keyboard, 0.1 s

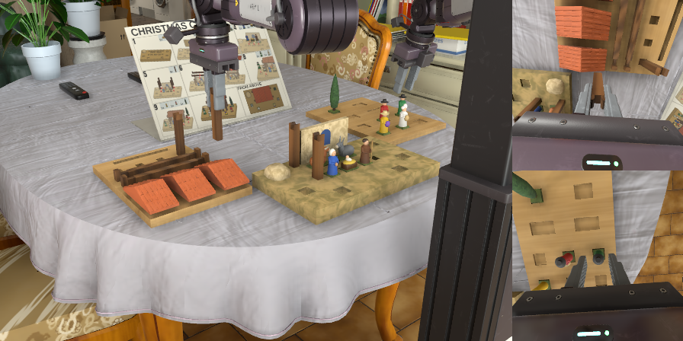R 380 388 1362, -15 97 21, 82 0 57, 35. L -89 315 1024, -1 100 0, -57 0 82, 17. Base. Camera 1252, -1 42 91, 100 2 0

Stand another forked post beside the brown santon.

L> d22 r3 s10 x17
